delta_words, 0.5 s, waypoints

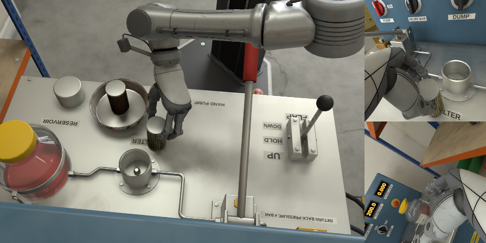R -381 534 747, 53 6 -84, -83 25 -50, 104, tips 9 -10 133, 25 112 135, 7 113 135, -11 113 131. L -50 707 399, -31 92 -25, -57 3 82, 35, tips 14 -24 134, 26 -76 135, 7 -75 135, -11 -44 68. Camera 1612, 1 86 50, 100 -1 0

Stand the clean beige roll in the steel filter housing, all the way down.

R right 0 tipaway 0 L up 26 near 1 cw 1 close 15t501486498i500507499m500506499r500499495
